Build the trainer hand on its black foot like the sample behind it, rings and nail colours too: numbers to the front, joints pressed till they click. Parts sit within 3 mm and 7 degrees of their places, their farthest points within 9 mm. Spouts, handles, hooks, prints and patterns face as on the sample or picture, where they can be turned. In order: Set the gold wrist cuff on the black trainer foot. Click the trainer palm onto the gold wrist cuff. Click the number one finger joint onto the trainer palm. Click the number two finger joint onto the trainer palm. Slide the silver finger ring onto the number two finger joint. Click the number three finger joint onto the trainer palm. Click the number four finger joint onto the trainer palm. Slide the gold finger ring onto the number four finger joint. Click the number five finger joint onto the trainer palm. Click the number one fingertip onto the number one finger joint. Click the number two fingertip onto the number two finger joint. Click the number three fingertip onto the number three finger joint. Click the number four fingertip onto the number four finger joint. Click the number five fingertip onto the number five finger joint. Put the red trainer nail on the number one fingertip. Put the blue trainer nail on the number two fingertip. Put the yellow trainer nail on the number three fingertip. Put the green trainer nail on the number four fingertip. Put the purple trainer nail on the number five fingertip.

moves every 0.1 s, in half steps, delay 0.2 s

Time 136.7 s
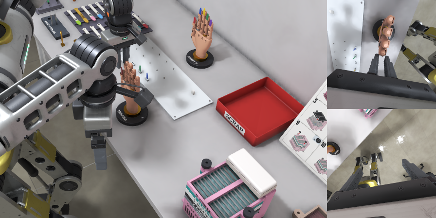C547 R477656368500600500510500400110e429610315 L478697482501600499416500446016e445634545

L542534567
L538564559
L535580552
L534582549e502528504
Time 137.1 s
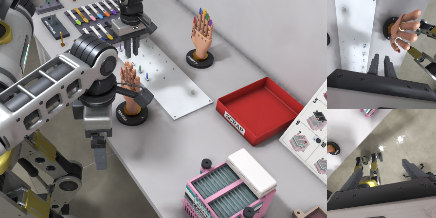C547 R477656368500600500510500400110e429610315 L486699494500600499416500446016e440636549

L533582548
L531578547
L527570542
L523556534
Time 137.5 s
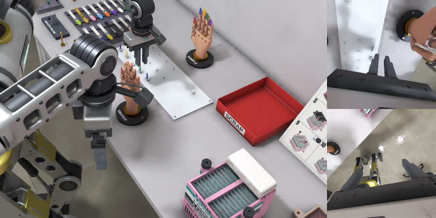C547 R477656368500600500510500400110e429609315 L493716504500600499416500446016e440642550

L516538523
L510524514
L504512508
hold
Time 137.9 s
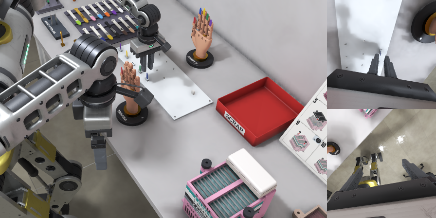C547 R477656368500600500510500400110e429610315 L498727511500600499416500446016e441648550

hold
hold
L500504500
L500512500502500501500
L498520499
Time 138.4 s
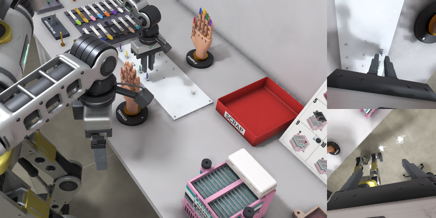C547 R477656368500600500510500400110e429609315 L498728512501600499416500446016e442648550

L499526497
L500524500
L500516500
L500508500
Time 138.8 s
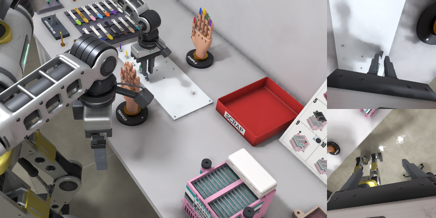C547 R477656368500600500510500400110e430609315 L498733512500600500416500446016e443650549

hold
hold
L500500500500500500484
hold
hold
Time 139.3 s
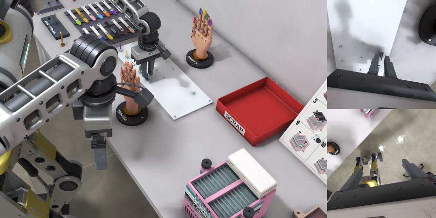C547 R477656368500600500510500400110e429609315 L498734512500600500416500446016e443651549

hold
L500498500
L500488500
L499474497
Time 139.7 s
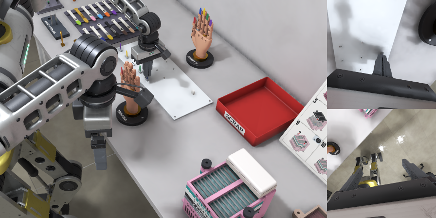C547 R477656368500600500510500400110e430609315 L498734512500600500416500446001e443651549

L496454488e493474503
L489436476
L483418465
L478410454
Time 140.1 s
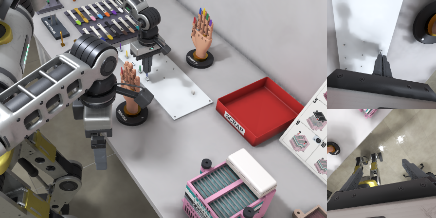C547 R477656368500600500510500400110e429610315 L497727510500600500416500446001e442648549

L477406451
L477406451
L478406450
L477408448e508454484
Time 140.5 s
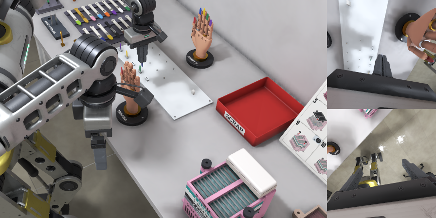C547 R477656368500600500510500400110e429610315 L493707500500600500416500446001e441641549

L473414443
L472422438
L469444434
L471466435
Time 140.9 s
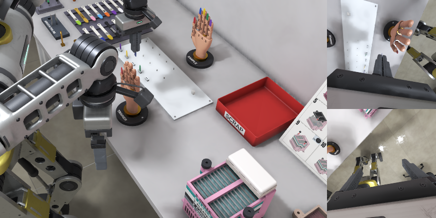C547 R477656368500600500510500400110e429610315 L487688489500600500416500446001e442632546

L477484451
L485494468
L493500486
hold
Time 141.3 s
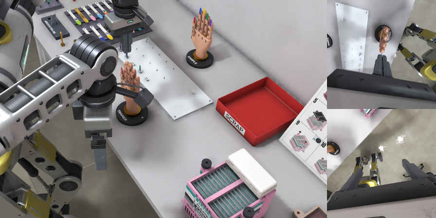C547 R477656368500600500510500400110e429610315 L482681477500600501416500446001e447626540

hold
L501510498
L499520497
L500526500
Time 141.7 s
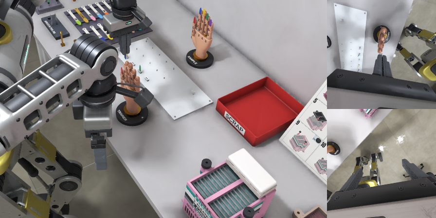C547 R477656368500600500510500400110e429610315 L481681476500600500416500446001e448626539

L502526501
L502526501
L502524501e502504501
L500520500e502504501
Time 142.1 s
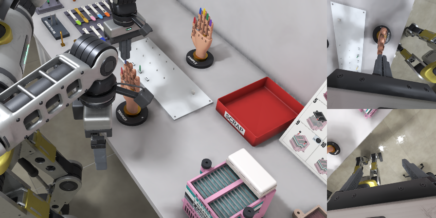C547 R477656368500600500510500400110e429610315 L481687475500600500416500446001e449628540

L500518500e502504501
L500514500
hold
L500510500499498502500
